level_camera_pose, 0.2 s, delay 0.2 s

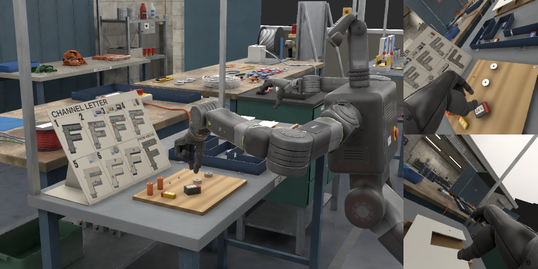R 289 406 2155, -42 77 48, -51 -64 58, 86, tips 15 -4 124, 21 98 125, 4 97 125, -12 98 122, -28 98 106. L -22 491 1473, -2 100 6, 44 6 -89, 6, tips 15 -32 124, 15 -62 125, 6 -43 74, -10 -41 66, -21 -39 60. Base. Camera 566, 0 25 97, 100 -1 0
R572602789458577548449436558086t500500500i500500500m500500500r500500500l500500500 L495623618498600506544506411006t500500500i500500500m500500500r500500500l500500500 B500500500

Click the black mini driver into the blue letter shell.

R572602789458577548449436558087 L493627613498600505540505408006i500500499r500500499
